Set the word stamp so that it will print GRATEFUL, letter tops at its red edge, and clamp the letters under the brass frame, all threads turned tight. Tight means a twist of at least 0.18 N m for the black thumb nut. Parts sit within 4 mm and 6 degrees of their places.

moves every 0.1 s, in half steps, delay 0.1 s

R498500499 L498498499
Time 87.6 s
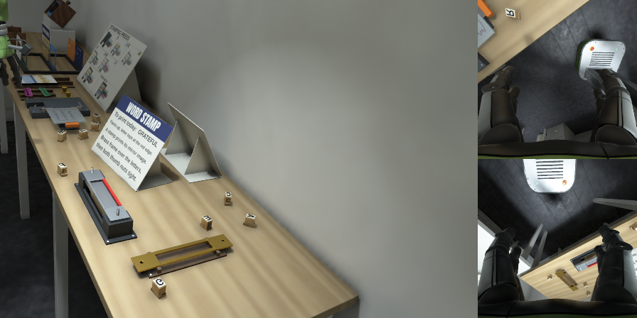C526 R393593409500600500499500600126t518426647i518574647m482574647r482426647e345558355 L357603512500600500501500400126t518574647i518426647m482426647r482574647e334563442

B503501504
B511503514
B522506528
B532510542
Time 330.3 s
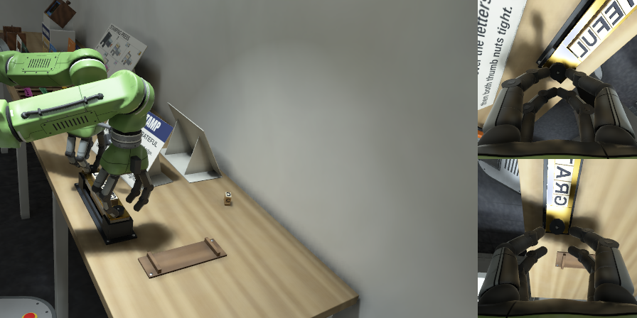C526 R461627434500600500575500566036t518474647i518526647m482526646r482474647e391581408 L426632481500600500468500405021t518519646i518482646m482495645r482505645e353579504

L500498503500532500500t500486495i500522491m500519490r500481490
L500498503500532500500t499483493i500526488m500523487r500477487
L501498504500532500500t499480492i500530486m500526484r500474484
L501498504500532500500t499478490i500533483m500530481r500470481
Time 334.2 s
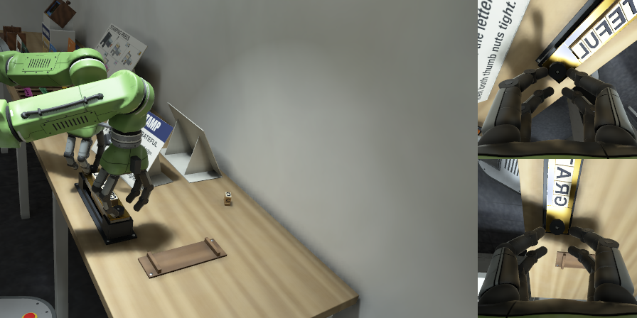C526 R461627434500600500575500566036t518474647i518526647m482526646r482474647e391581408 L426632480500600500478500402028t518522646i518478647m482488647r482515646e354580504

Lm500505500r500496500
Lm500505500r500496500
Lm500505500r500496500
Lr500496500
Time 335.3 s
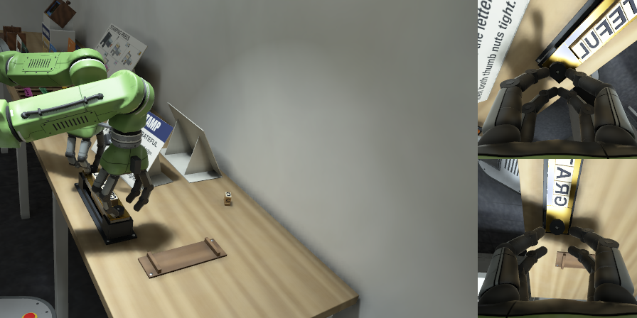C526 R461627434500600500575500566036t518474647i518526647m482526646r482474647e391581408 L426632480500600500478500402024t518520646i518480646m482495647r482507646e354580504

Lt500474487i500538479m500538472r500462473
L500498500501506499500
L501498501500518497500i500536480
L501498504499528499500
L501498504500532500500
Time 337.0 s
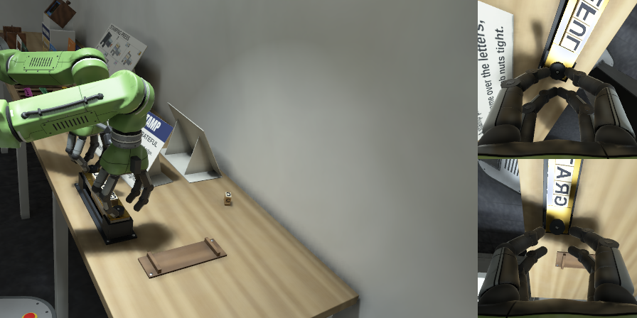C526 R461627434500600500575500566036t518474647i518526647m482526646r482474647e391581408 L427632482500600500443500418021t520518645i518482645m482496646r482506646e353578504

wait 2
Li501536480
Li501536480
Lt499481492i501528487m500530481r500471482
L499498499500498500500t500493498i500510497m500511495r500489495
L497498497500494500500t500501500i500499500m500499500r500501500
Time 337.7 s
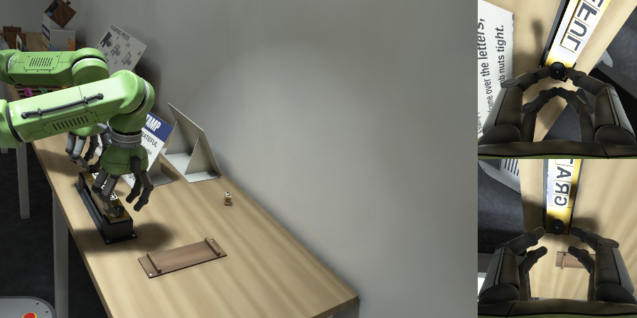C526 R461627434500600500575500566036t518474647i518526647m482526646r482474647e391581408 L427632482500600500445500416021t520518645i518482646m482496646r482506646e354578504

L497498497500490500500t500501500i500499500r500501500
L497498497500488500500t500502500i500499500m500499500r500501500
L497498497500484500500t500502500i500499500m500499500r500501500
L497498497500482500500t499506500i500495500m500494500r500506500
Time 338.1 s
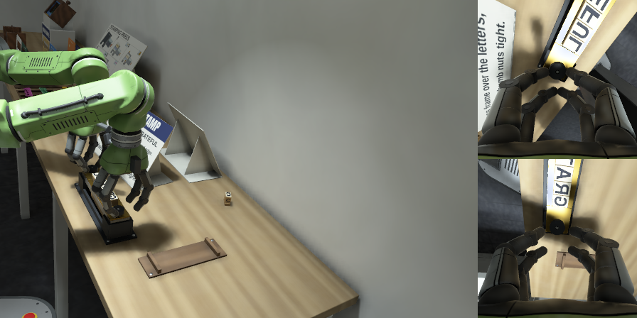C526 R461627434500600500575500566036t518474647i518526647m482526646r482474647e391581408 L427632482500600500451500413026t520521646i518479646m482494647r482508647e354578504

L497498497501486499500t499507500i500492500m500487499r500513499
L497496497501490499500t499502501i500497501m500487500r500511500
L497492497t499505501i500495500m500485500r500513500
L499486499t500502500i500498500
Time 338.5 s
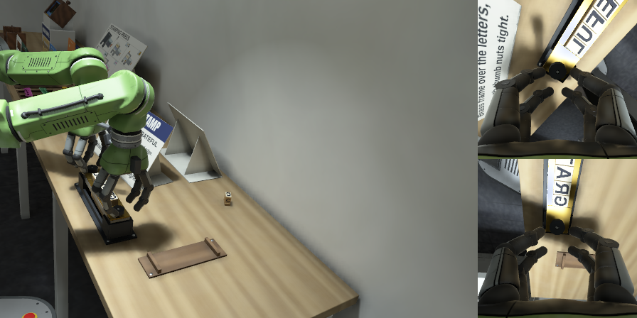C526 R461627434500600500575500566036t518474647i518526647m482526646r482474647e391581408 L427632481500600500460501408038t519527646i518473646m482484646r482517646e354579504

L499480499t500501500i500499500
L497478500t500498500i500502500
L497484500t500497500
hold
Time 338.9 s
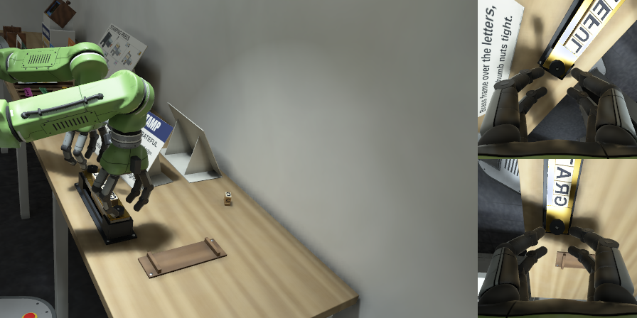C526 R461627434500600500575500566036t518474647i518526647m482526646r482474647e391581408 L427628481500600500461501408040t519528646i518472646m482475647r482525647e354578504

Lt500499500
hold
hold
hold
L499500499
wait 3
R501504501500484500500t500503499i500496499m500496499r500504499e504512501 Le503514500
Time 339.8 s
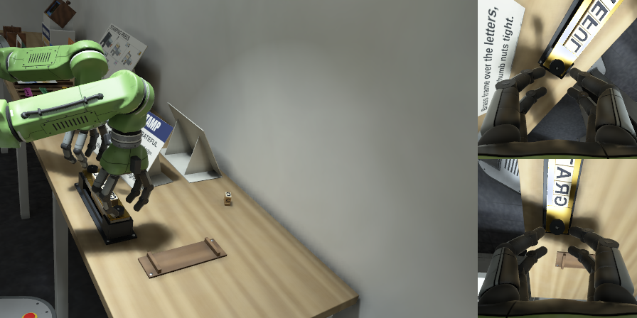C526 R461627434500600500575500566036t518474647i518526647m482526646r482474647e391581408 L427628481500600500461501408036t519526646i518474646m482474647r482526647e354578504

R503508503500470500500t500506499i500491498m500491498r500509498
R501514501500476500500t500501500i500499500m500499500r500501500
R500514500500490500500m500502501r500498501
R497514500500498500500
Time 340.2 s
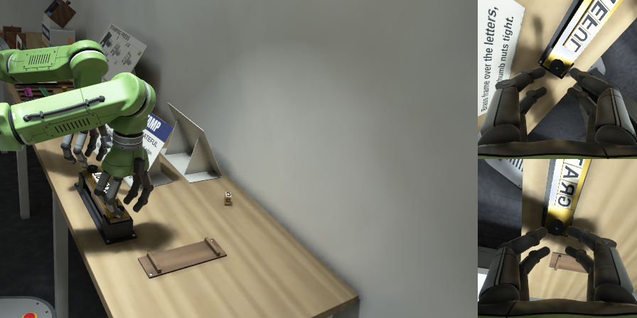C526 R462629435500600500566500576027t518478646i518521646m482520645r482479645e391583408 L427627481500600500461500408036t519526646i518474646m482474647r482526647e354579504

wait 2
Rm500501500
hold
R499502499
R499506499t500502500i500497500m500497500r500503500
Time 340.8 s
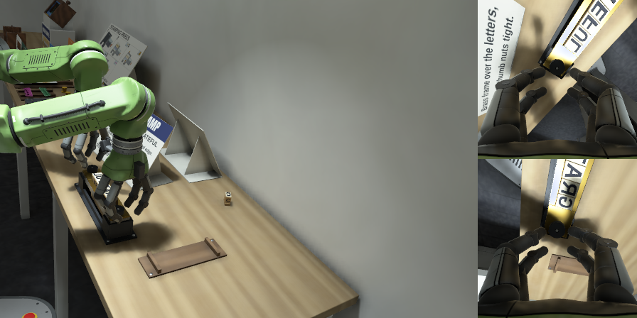C526 R462631435500600500565500576033t518476646i518524647m482525647r482476647e391583408 L427628481500600500461501408036t519526646i518474646m482474647r482526647e354579504

Rt500505500i500495500m500495500r500505500
Rm500495500r500505500
Rt500505500i500495500m500495500r500505500
Rt501500500i500499500m500495500r500505500
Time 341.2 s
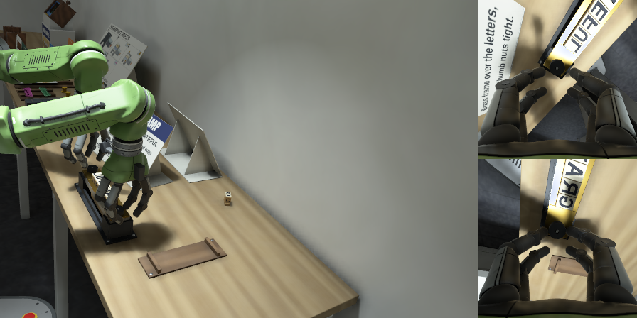C526 R462632435500600500565500576026t518479647i518521647m482521647r482479647e391583408 L427628481500600500461501408036t519526646i518474646m482474647r482526647e354579504

Rm500495500r500505500
Rt500499500m500495500r500505500
R497500500m500495500r500505500
Rm500495500r500505500
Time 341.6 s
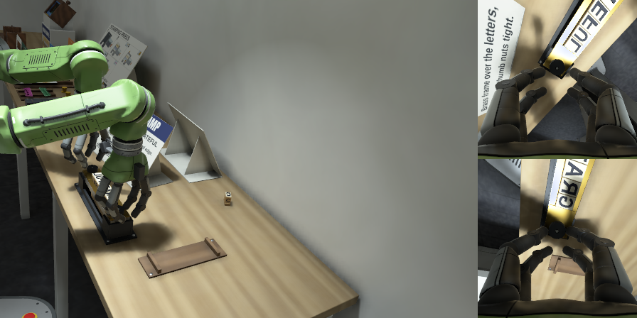C526 R462632435500600500565500576026t519479647i518521647m482516647r482485647e391583408 L427628481500600500461501408036t519526646i518474646m482474647r482526647e354579504

Rm500495500r500505500
Rm500495500r500505500
Rm500495500r500506500
Rm500495500r500506500
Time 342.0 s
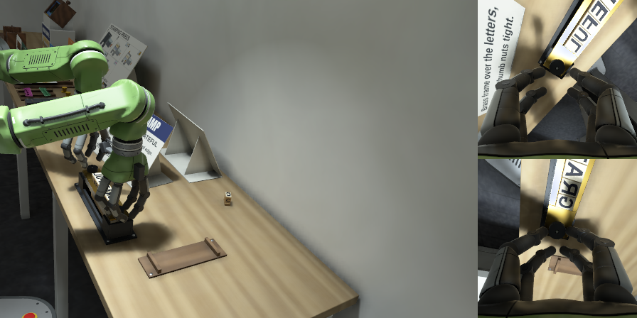C526 R462632435500600500565500576026t518478647i518521647m482510647r482490647e391583408 L427628481500600500461501408036t519526646i518474646m482474647r482526647e354579504

Rt500506498i500492498m500493497r500507497
Rt500516494i500477491m500480488r500520488
Rt500526488i500464481m500468477r500532477
Rt500527487i500461478m500465475r500534475
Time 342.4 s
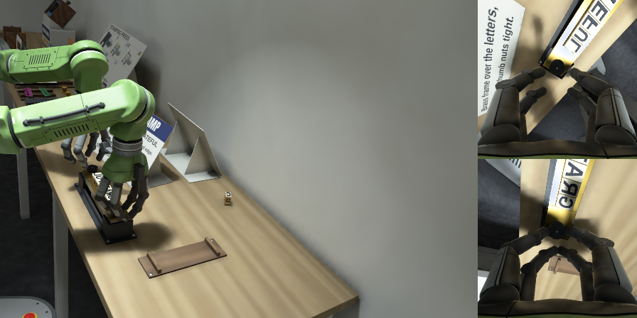C526 R462632435500600500565500576022t518481646i518519646m482506646r482495646e391583408 L427628481500600500461500408036t519526646i518474646m482474647r482526647e354579504

R499498499500504500500t500527487i500461478r500534475
R499498499500508500500
R497498497500510500500
R497498497500510500500
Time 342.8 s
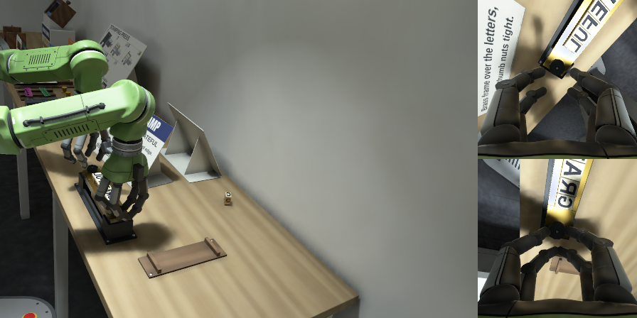C526 R462632435500600500568500574021t518482646i518518646m482505645r482496645e391583408 L427628481500600500461501408036t519526646i518474646m482474647r482526647e354579504

R497498497500510500500
R497498497500510500500
R497498497501510499500
R497498497501510499500
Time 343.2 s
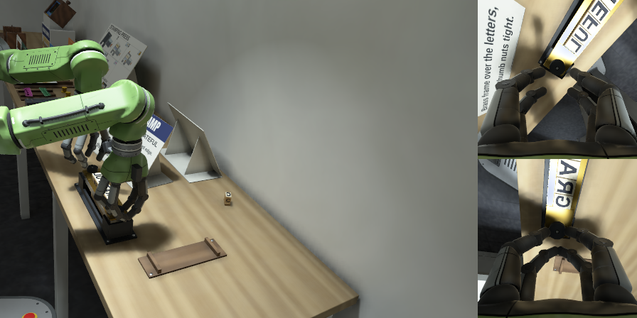C526 R462632434500600500573500568020t518482646i518518646m482505645r482496645e391584408 L427628481500600500461500408036t519526646i518474646m482474647r482526647e354579504

R497498497500510500500
R499498499500512500500
R499498499500512500500
R497498497500512500500
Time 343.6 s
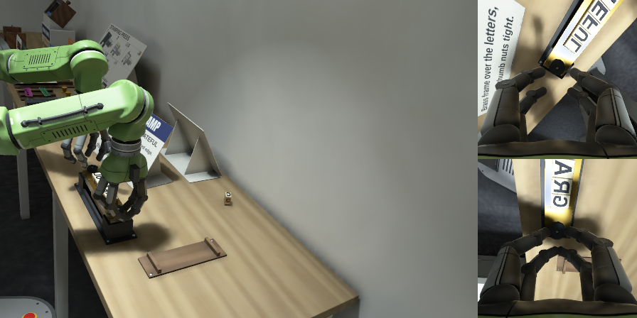C526 R461632434500600500578500563020t517482646i518518646m482505645r482496645e390584408 L427628481500600500461500408036t519526646i518474646m482474647r482526647e354579504

R497498497500520500500
R494498497500528500500
R494498497500532500500
R494498497500534500500
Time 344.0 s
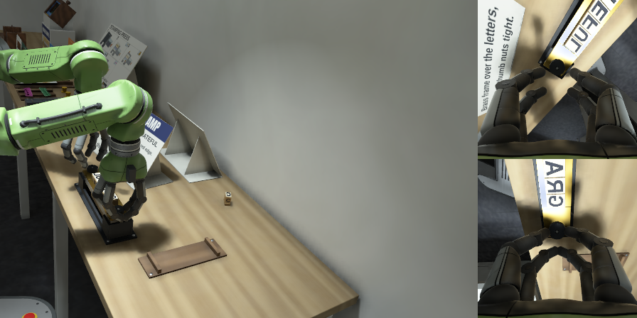C526 R461632434500600500586500552020t517482646i518518646m482505645r482496645e390584408 L427628481500600500461500408036t519526646i518474646m482474647r482526647e354579504

R494498497500534500500
R493498499500532500500
R493498502500520500500
R493498504
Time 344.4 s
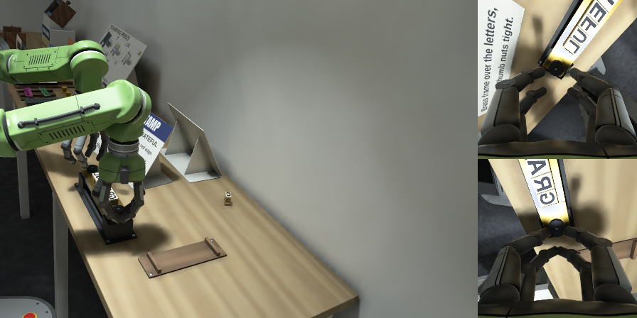C526 R461632433500600500595500532019t517482646i518517646m482505645r482496645e389585407 L427628481500600501460501408036t519526646i518474646m482474647r482526647e354579504

Rt502526487i499463479
Ri499463479
R499498501500500500500i499463479
Ri498463479
Ri498463479
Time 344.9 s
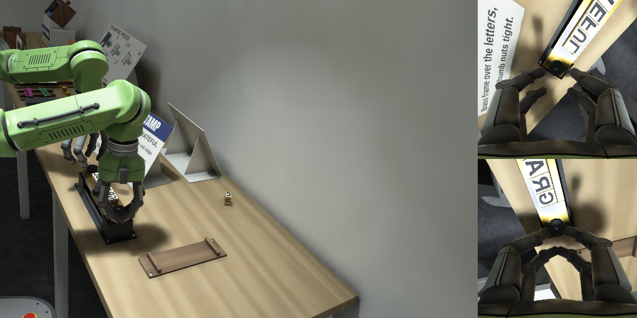C526 R461632432501600499595500531019t517483646i518517646m482505645r482496645e389585407 L427628481500600501461501408036t519526646i518474646m482474647r482526647e354579504

Ri498463479
R499498501500500500500i498463479
Ri498463479
Rm500467476
Ri500464479r500532476
R497498500500500500500m500468476
Rm500469476r500531476
Rr500530476
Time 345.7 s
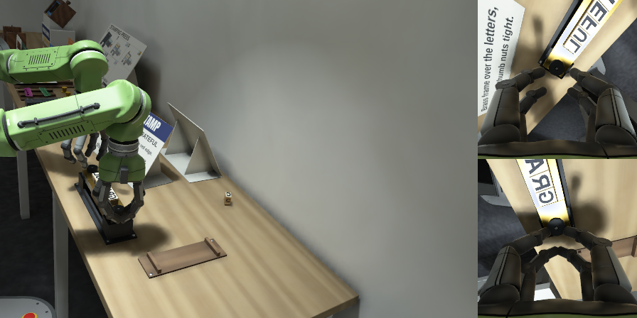C526 R461632432501600499595500532018t518483646i518517646m482505645r482496645e389585407 L427628481500600500461501408036t519526646i518474646m482474647r482526647e354579504

Rm500470477
Rm500471478r500529477
R497498503500500500500t501515494i500478491m500486490r500515490
R494498506503496500500t500501500i500498500m500504500r500496500
R494498509503492500500t500499500i500501500m500507501r500493501
R496498507501490501500t500499499m500508501r500492501
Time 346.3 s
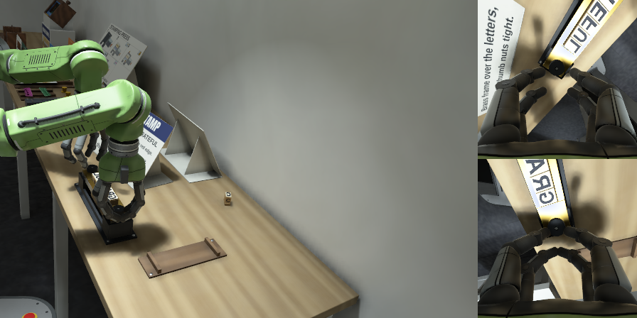C526 R461632432501600499594499533020t518482646i518518646m482506643r482495643e389585407 L427628481500600500461501408036t519526646i518474646m482474647r482526647e354579504

R497498506501486501500t500498499i500501499
R499498504500484500500t500498500r500497501
R500498503500478500500t501493501i500506500m500510502r500490502
R501498501500472500500t501493501i500507500m500512502r500487502
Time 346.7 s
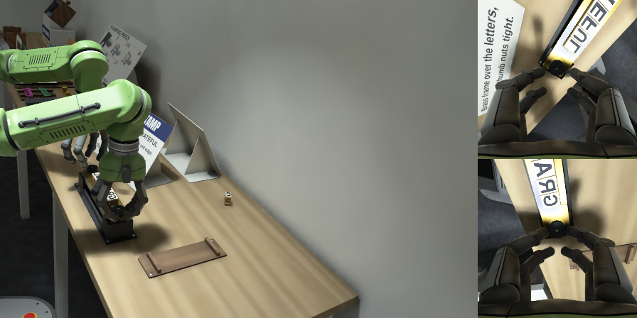C526 R461632433500600500591500542026t517479646i518521646m482513644r482487644e390585407 L427628481500600500461501408036t519526646i518474646m482474647r482526647e354579504

R500494500500474500500t501493500i500508500m500512502r500487501
R500490500500486500500t500498500i500502500r500492501
R499484499t500501500i500499500m500504501
R500478500t500503500
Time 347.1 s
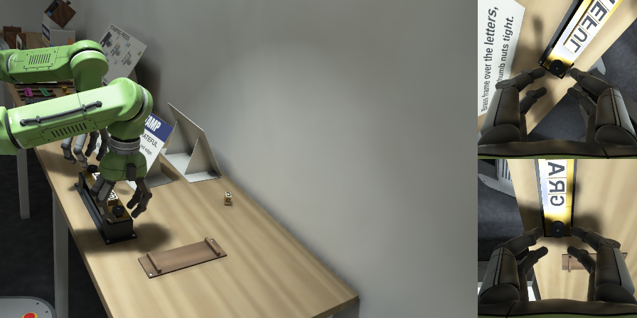C526 R461631434500600500583500556041t518471646i518528646m482525646r482474646e390584408 L427628481500600500461501408036t519526646i518474646m482474647r482526647e354579504

R497480500
R497488500
R497496500
Rm500499500r500501500
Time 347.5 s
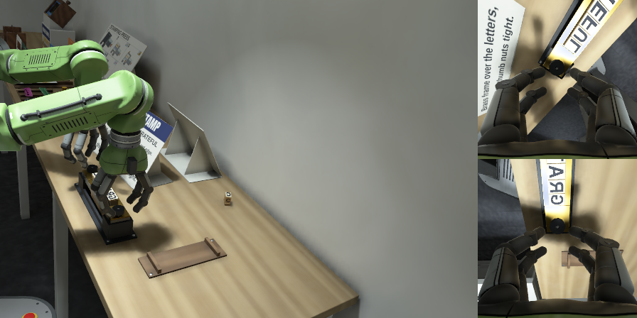C526 R461627434500600500583500555036t518474646i518526646m482527647r482473646e391583408 L427628481500600500461500408036t519526646i518474646m482474647r482526647e354579504

hold
hold
R498488476t500498500i500502500m500501500r500498500 L499474499499492501500t500502500i500498500m500498500r500502500
R499476452r500498500 L499448499499480501500
R500464425 L500420500500470500500r500502500
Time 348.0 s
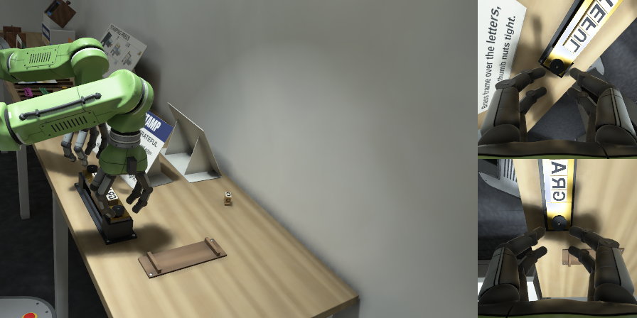C526 R461626431500600500583500555037t518473647i518527646m482527647r482473646e391583408 L427624481500600500464500407038t519527646i518473646m482473647r482526647e355579503

R499458410m500501500 L497410500500466500500
R498456401 L499424499500468500500
R498462404 L499452499500476500500
R500490425 L499478501501488501500
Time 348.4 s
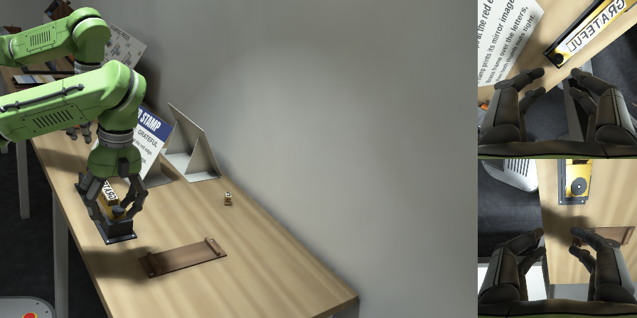C526 R461617410501600501583499555040t518472647i518528646m482528647r482472646e388578405 L427608481501600499487499401040t519528646i518472646m482472647r482528647e357571503

R501516450e493492496 L499492501
R501520476
R500510492
hold
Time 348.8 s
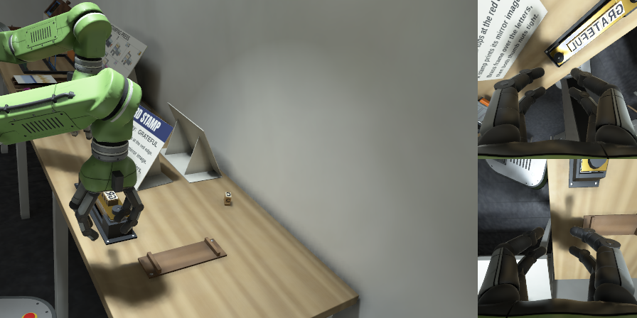C526 R462620404500600501583500555040t518472647i518528646m482528647r482472646e387577404 L427607481500600500488500401040t519528646i518472646m482472647r482528647e357570503

hold
hold
hold
hold
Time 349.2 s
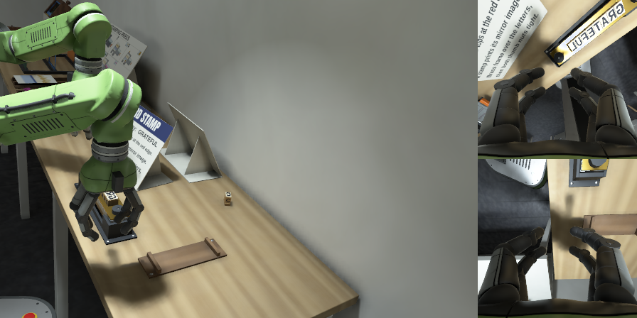C526 R462620404500600500583500555040t518472647i518528646m482528647r482472646e387577404 L427607481500600500488500401040t519528646i518472646m482472647r482528647e357570503

hold
hold
hold
hold
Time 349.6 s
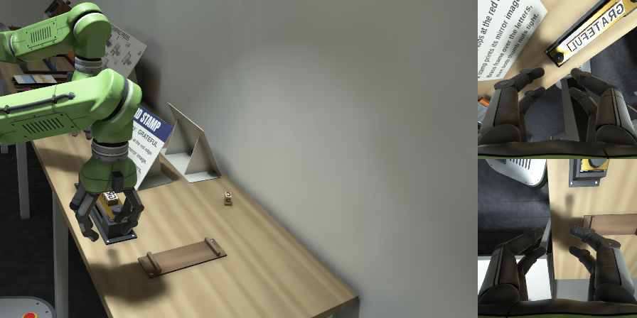C526 R462620404500600500583500555040t518472647i518528646m482528647r482472646e387577404 L427607481500600500488500401040t519528646i518472646m482472647r482528647e357570503

hold
hold
hold
hold
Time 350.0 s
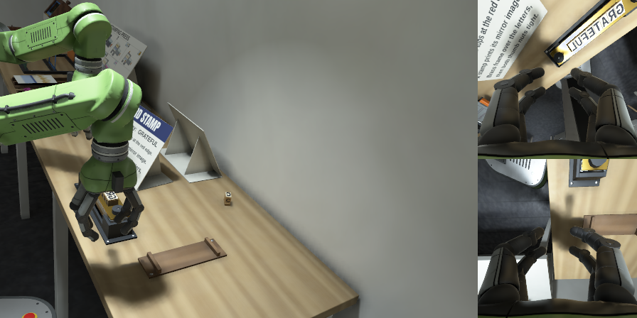C526 R462620404500600500583500555040t518472647i518528646m482528647r482472646e387577404 L427607481500600500488500401040t519528646i518472646m482472647r482528647e357570503

done
